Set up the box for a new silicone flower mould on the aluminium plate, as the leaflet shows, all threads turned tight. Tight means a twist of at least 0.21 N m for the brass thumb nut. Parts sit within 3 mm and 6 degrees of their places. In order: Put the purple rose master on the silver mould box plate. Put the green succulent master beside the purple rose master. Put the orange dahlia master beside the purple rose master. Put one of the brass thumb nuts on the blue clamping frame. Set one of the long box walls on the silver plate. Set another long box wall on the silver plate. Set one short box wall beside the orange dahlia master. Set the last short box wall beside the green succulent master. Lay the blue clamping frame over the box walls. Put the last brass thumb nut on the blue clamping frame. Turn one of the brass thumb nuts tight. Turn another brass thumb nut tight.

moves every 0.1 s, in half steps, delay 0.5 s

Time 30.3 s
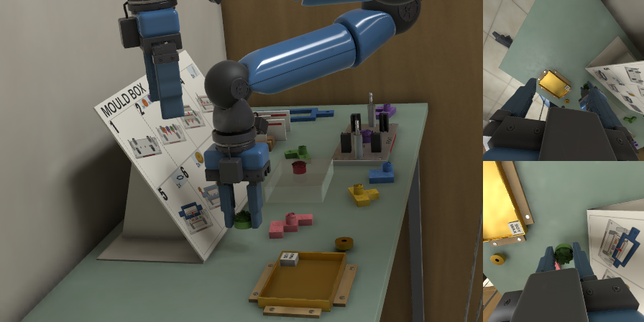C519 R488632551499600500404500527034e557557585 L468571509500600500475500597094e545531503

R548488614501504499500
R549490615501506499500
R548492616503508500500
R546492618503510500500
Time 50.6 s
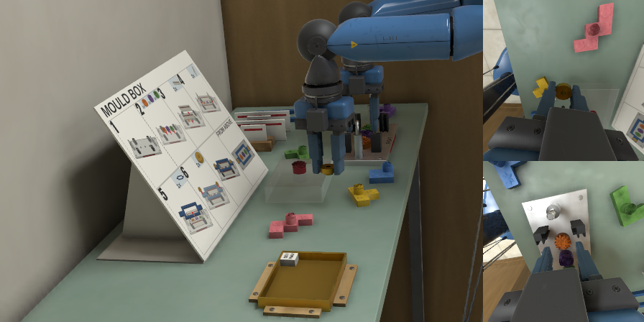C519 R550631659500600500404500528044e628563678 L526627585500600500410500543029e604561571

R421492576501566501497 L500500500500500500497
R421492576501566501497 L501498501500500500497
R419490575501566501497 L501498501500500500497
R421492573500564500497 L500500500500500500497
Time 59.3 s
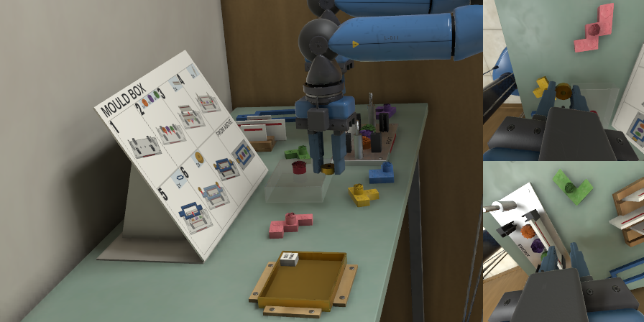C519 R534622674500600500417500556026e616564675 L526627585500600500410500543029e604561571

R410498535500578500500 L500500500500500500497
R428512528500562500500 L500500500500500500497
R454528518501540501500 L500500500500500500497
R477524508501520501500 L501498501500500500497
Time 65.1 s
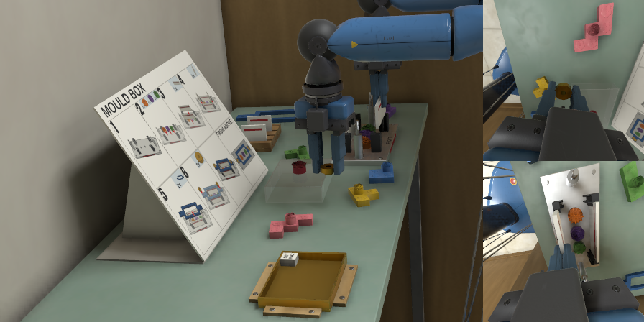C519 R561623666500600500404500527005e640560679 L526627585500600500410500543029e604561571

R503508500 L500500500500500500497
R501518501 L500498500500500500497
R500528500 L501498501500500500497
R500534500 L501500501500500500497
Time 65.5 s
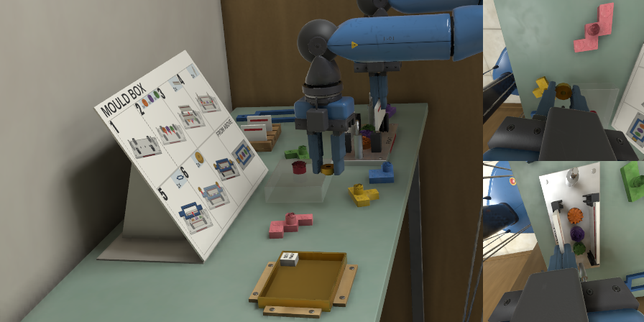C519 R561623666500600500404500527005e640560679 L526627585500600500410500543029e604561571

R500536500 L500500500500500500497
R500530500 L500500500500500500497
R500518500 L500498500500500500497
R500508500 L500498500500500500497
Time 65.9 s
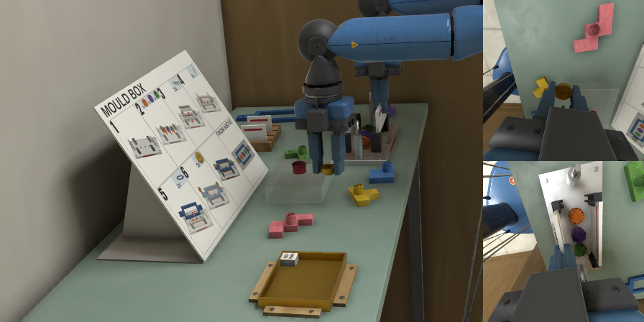C519 R562626666500600500404500527005e640560679 L526627585500600500410500543029e604561571

L500498500500500500497
L500500500500500500497
L500500500500500500497
R500502500500500500513 L500500500500500500497
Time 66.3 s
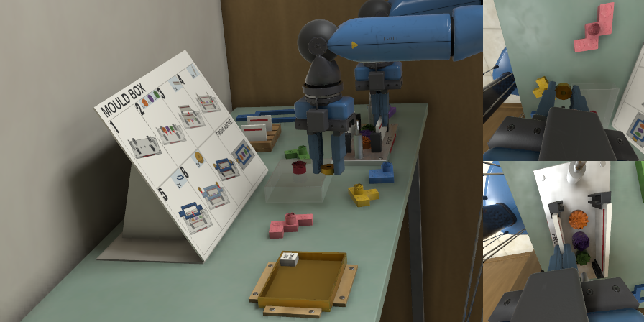C519 R562633666500600500404500527005e639560679 L526628585500600500410500543029e604561571

L500498500500500500497
L500498500500500500497
L500500500500500500497
L500500500500500500497
L500500500500500500497
L500498500500500500497
R503480500 L500498500500500500497
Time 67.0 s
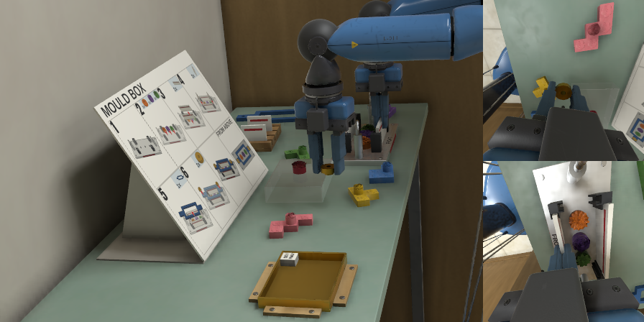C519 R561634666500600500404500527005e639560679 L526627585500600500410500543029e604561571

R500456500500500500508 L500498500500500500497
R480446505500512500500 L500500500500500500497
R453450511500530500500 L500500500500500500497
R423464517500548500500 L500500500500500500497
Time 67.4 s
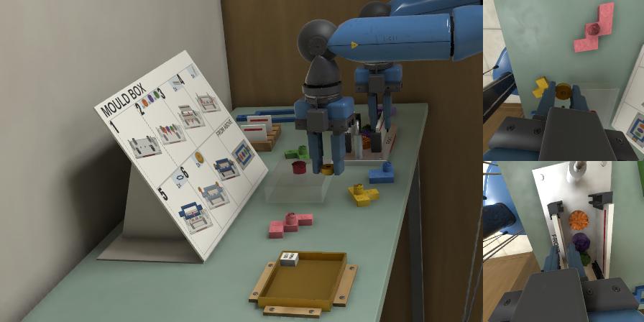C519 R561634666500600500404500527018e639561679 L526628585500600500410500543029e604561571

R403480522500560500500 L500500500500500500497
R393490523500564500500 L500500500500500500497
R393494523500566500500 L500500500500500500497
R393496526500566500500 L500500500500500500497
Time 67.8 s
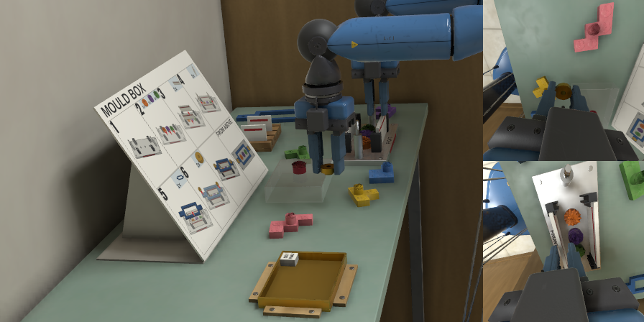C519 R559625666500600500406500534023e639561678 L526627585500600500410500543029e604561571

R394496524500566500500 L500498500500500500497
R394496524500566500500 L500498500500500500497
R394496524501566501500 L500500500500500500497
R396498523501566501500 L500500500500500500497
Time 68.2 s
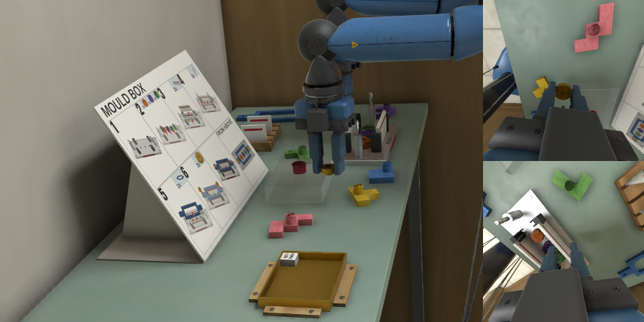C519 R537621671500600500430500571026e620564675 L526627585500600500410500543029e604562571

R399502523500564500500 L500498500500500500497
R420516520500550500500 L500498500500500500497
R449532512501532501500 L501500501500500500497
R477528505501516501500 L503500500500500500497
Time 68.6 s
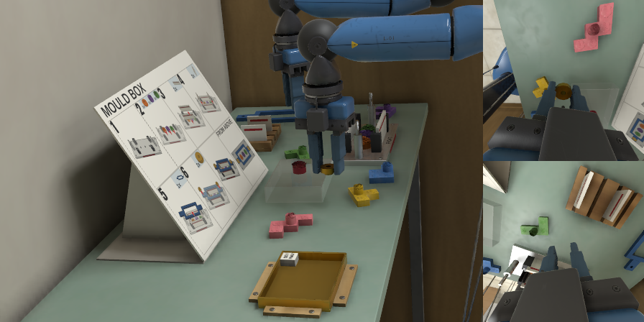C519 R513621676500600500474500596026e596562675 L526627585500600500410500543029e604561571

L503498500500500500497
L501498499500500500497
L501498499500500500497
L500500500500500500497
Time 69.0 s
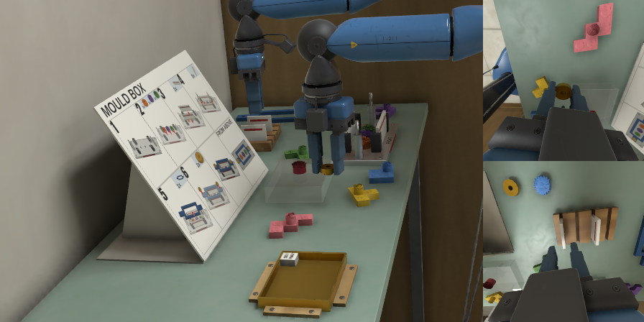C519 R494623680501600500515500599026e574554676 L525627585500600500410500543029e604561571

R500502500 L500500500500500500497
R500506500 L500498500500500500497
R501520499 L500498500500500500497
R501532499 L500500500500500500497
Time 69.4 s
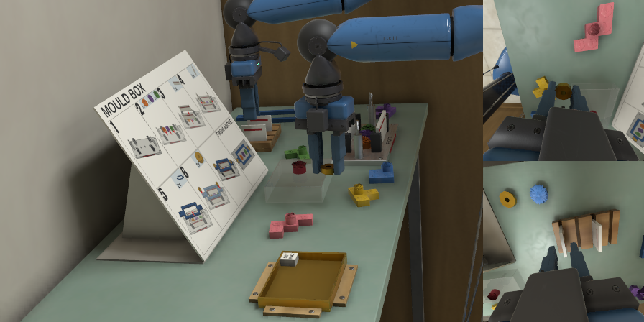C519 R492626680500600500520499598026e570552677 L526627585500600500410500543029e604561571

R501538499 L500500500500500500497
R500532500 L500498500500500500497
R500518500 L500498500500500500497
L500500500500500500497
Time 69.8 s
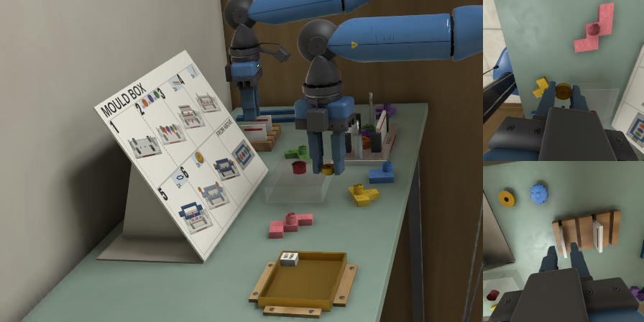C519 R492627680500600500520499598026e570552677 L526627585500600500410500543029e604561571

L501500501500500500497
R501498501500500500474 L503498500500500500497
L501498499500500500497
L500500500500500500497
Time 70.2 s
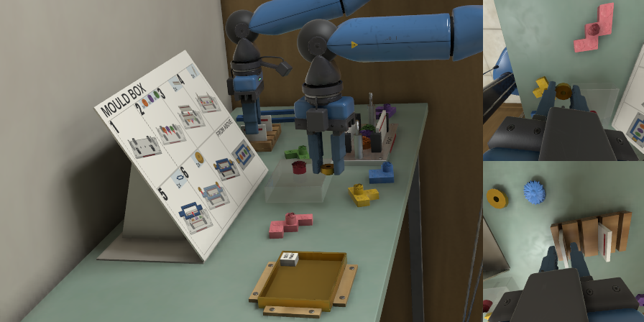C519 R492634680500600500520499598026e568551677 L526627585500600500410500543029e604561571

L500500500500500500497
L500500500500500500497
L500498500500500500497
L500498500500500500497
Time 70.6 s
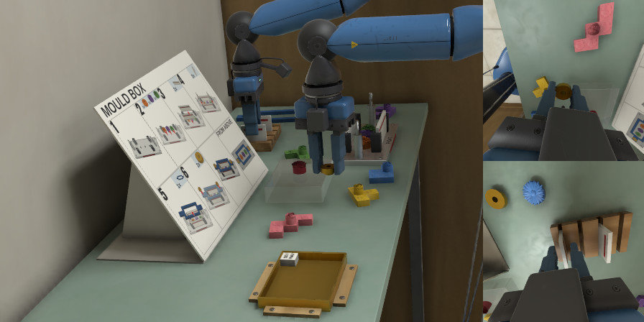C519 R492635680500600500520499598026e568550677 L526627585500600500410500543029e604561571

L500498500500500500497
L500500500500500500497
L500500500500500500497
L500500500500500500497
R501492499 L500498500500500500497
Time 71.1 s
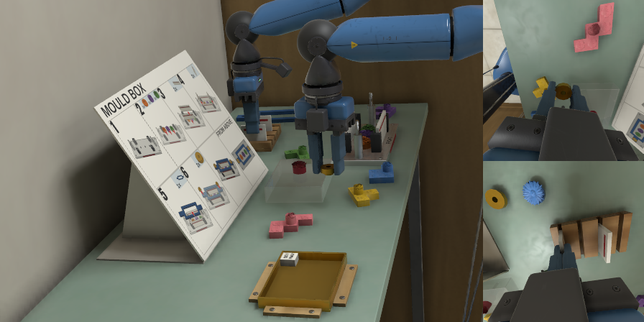C519 R492635680500600500520499598005e568550677 L526627585500600500410500543029e604561571

R500470500 L503498500500500500497
R509450495 L503498500500500500497
R535442482500502500500 L500500500500500500497
R564448466 L500498500500500503497
R587460452500504500500 L501498499500500503497
R598468444499504499500 L503498500500500500497
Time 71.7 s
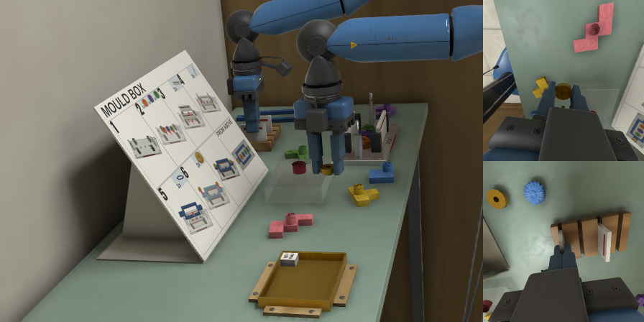C519 R492633680500600500520499598005e568551677 L526627585500600500410500543029e604561571

R603472443499504499500 L500498500500500500497
R603474443499504499500 L500500500500500500497
R604480445499504499500 L500500500500500500497
R604490445499504499500 L500500500500500500497
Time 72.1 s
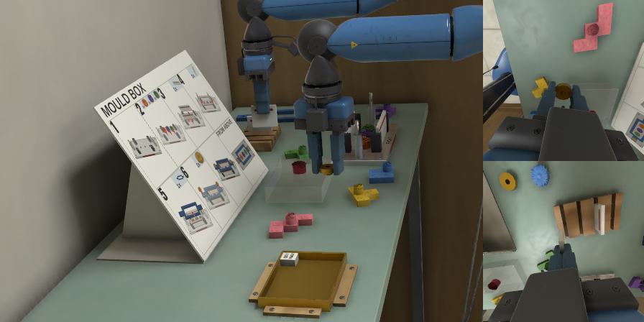C519 R501622675500600501521499598005e579556675 L526627585500600500410499543029e604562571

R603502443499504499500 L500498500500500500497
R595516447 L500498500500500500497
R569532463500502500500 L500498500500500500497
R540538479500502500500 L500500500500500500497
